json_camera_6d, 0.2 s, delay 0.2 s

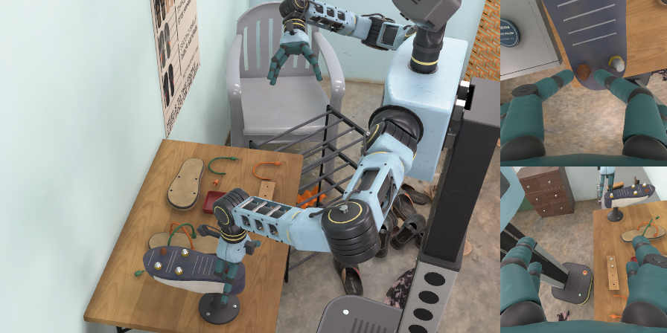R 124 -252 1674, -1 95 -30, -97 6 22, 112, tips 19 -66 131, 19 66 131, -19 66 131, -19 -66 131. L -37 253 1448, 0 75 66, 42 -60 68, 23, tips 19 20 131, 19 -19 131, -19 -91 115, -19 95 113. Base. Camera 1341, 0 -75 -66
{"right": {"position": [0.124, -0.252, 1.674], "rotation": [-0.231, -0.299, -0.926, -0.973, 0.058, 0.224], "gripper": 0.112, "thumb": [0.019, -0.066, 0.131], "index": [0.019, 0.066, 0.131], "middle": [-0.019, 0.066, 0.131], "ring": [-0.019, -0.066, 0.131]}, "left": {"position": [-0.037, 0.253, 1.448], "rotation": [-0.908, -0.279, 0.313, 0.419, -0.602, 0.679], "gripper": 0.023, "thumb": [0.019, 0.020, 0.131], "index": [0.019, -0.019, 0.131], "middle": [-0.019, -0.091, 0.115], "ring": [-0.019, 0.095, 0.113]}, "base": [0.000, 0.000, 0.000]}

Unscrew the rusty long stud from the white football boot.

{"right": {"position": [0.124, -0.252, 1.674], "rotation": [-0.231, -0.299, -0.926, -0.973, 0.058, 0.224], "gripper": 0.112, "thumb": [0.019, -0.066, 0.131], "index": [0.019, 0.066, 0.131], "middle": [-0.019, 0.066, 0.131], "ring": [-0.019, -0.066, 0.131]}, "left": {"position": [-0.054, 0.262, 1.440], "rotation": [0.006, -0.663, 0.748, 1.000, 0.003, -0.005], "gripper": 0.023, "thumb": [0.019, 0.020, 0.131], "index": [0.019, -0.019, 0.131], "middle": [-0.019, -0.092, 0.115], "ring": [-0.019, 0.095, 0.112]}, "base": [0.000, 0.000, 0.000]}
